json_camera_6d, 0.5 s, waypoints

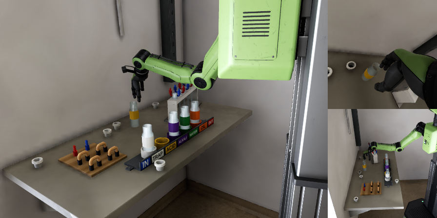R -125 -56 1392, 4 95 32, -27 -30 92, 50, tips 15 14 125, 24 79 126, 7 80 126, -10 40 66. Base. Camera 1344, -4 -94 -33
{"arm": {"position": [-0.125, -0.056, 1.392], "rotation": [-0.963, 0.127, -0.240, -0.267, -0.299, 0.916], "gripper": 0.050, "thumb": [0.015, 0.014, 0.125], "index": [0.024, 0.079, 0.126], "middle": [0.007, 0.080, 0.126], "ring": [-0.010, 0.040, 0.066]}, "base": [0.000, 0.000, 0.000]}

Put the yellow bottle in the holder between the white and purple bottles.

{"arm": {"position": [-0.152, -0.061, 1.422], "rotation": [-0.942, 0.148, -0.301, -0.333, -0.298, 0.895], "gripper": 0.050, "thumb": [0.015, 0.014, 0.125], "index": [0.024, 0.079, 0.126], "middle": [0.007, 0.080, 0.126], "ring": [-0.010, 0.041, 0.065]}, "base": [0.000, 0.000, 0.000]}
